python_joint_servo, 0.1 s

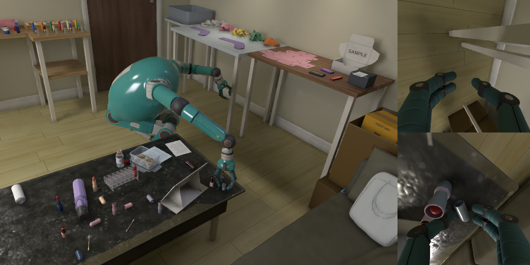R joints -42 127 51 54 111 -60 3, 593 -653 432, 2 -25 -97, 98 -19 7, 30, tips 0 -24 146, 12 23 146, -12 23 147. L joints 36 76 14 127 -131 88 77, 560 414 461, 46 19 -87, 67 56 48, 27, tips 0 23 145, 12 -21 146, -12 -21 146. Torso joints 39. Base. Camera 549 -1840 1438, -8 85 -51, 99 13 6
right.servo_j([-0.725, 2.222, 0.896, 0.942, 1.944, -1.048, 0.060])
right.gripper.move(0.030)
right.move_thumb(0.000, -0.024, 0.146)
right.move_index(0.012, 0.023, 0.146)
right.move_middle(-0.012, 0.023, 0.147)
left.servo_j([0.636, 1.331, 0.243, 2.214, -2.288, 1.531, 1.337])
left.gripper.move(0.027)
left.move_thumb(0.000, 0.023, 0.145)
left.move_index(0.012, -0.021, 0.146)
left.move_middle(-0.012, -0.021, 0.146)
torso.move(0.039)
base.move(0.000, 0.000, 0.000)

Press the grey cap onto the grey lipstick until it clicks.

right.servo_j([-0.740, 2.229, 0.895, 0.935, 1.956, -1.035, 0.057])
right.gripper.move(0.031)
right.move_thumb(0.000, -0.025, 0.146)
right.move_middle(-0.012, 0.024, 0.147)
left.servo_j([0.637, 1.332, 0.242, 2.214, -2.288, 1.531, 1.337])
left.gripper.move(0.028)
left.move_thumb(0.000, 0.024, 0.145)
left.move_index(0.012, -0.022, 0.146)
left.move_middle(-0.012, -0.022, 0.146)
